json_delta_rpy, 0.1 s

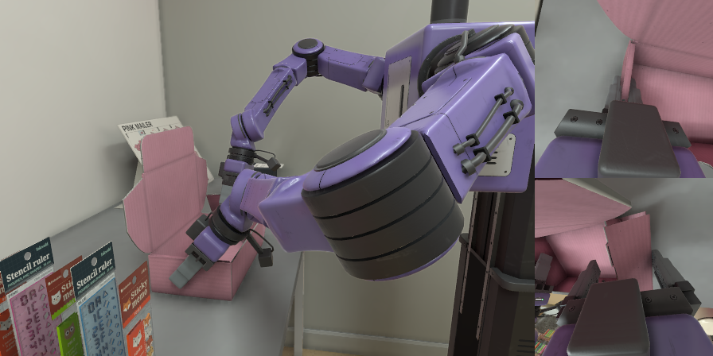R 477 -91 74, 17 26 -95, -7 -96 -27, 94. L 504 170 38, 66 -5 -75, -7 -100 0, 13. Base. Camera 267 735 358, 14 -96 -23, -99 -14 -1

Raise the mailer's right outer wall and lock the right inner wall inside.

{"right": {"position": {"x": 2.5, "y": 6.3, "z": 5.9}, "rotation": {"roll": 3.6, "pitch": -2.5, "yaw": -1.0}}, "left": {"grip": 0.10}}
